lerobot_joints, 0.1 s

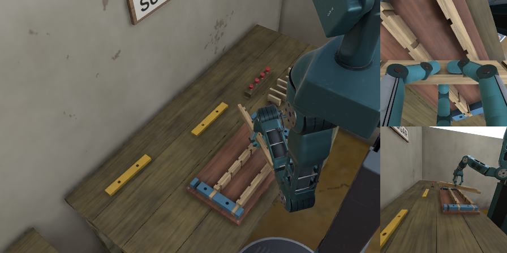R joints 38 -11 126 -16 -78 -158, 286 -196 123, 0 0 -100, -47 88 0, 20, tips 0 -15 149, 13 7 150, -21 12 153. Torso joints 842. Base. Camera -101 593 1260, 45 -46 -77, -77 -63 -7
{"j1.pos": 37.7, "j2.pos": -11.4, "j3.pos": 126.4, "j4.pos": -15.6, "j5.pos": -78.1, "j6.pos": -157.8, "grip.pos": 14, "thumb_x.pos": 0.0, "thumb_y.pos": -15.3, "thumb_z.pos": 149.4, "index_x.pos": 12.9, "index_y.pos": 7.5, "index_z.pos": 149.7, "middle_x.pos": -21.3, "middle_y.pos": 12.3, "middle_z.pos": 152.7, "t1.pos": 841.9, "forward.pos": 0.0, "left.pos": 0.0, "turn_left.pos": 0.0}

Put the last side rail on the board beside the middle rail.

{"j1.pos": 32.7, "j2.pos": -9.1, "j3.pos": 124.9, "j4.pos": -22.3, "j5.pos": -82.5, "j6.pos": -147.0, "grip.pos": 4, "thumb_x.pos": 0.0, "thumb_y.pos": -9.3, "thumb_z.pos": 146.4, "index_x.pos": 3.9, "index_y.pos": 2.5, "index_z.pos": 144.7, "middle_x.pos": -2.3, "middle_y.pos": 1.3, "middle_z.pos": 143.6, "t1.pos": 842.0, "forward.pos": 0.0, "left.pos": 0.0, "turn_left.pos": 0.0}
